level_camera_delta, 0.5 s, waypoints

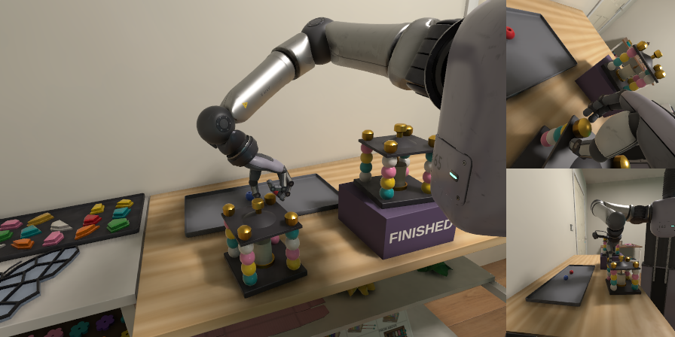R 13 286 567, 1 100 1, 96 -1 29, 35, tips 12 15 104, 20 63 105, 5 63 105, -8 34 55. Base. Camera 1239, -3 36 93, 100 9 0

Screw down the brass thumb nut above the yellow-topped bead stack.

R500500500500505500483t501507500i500495500m500493499r500500499 B500500500
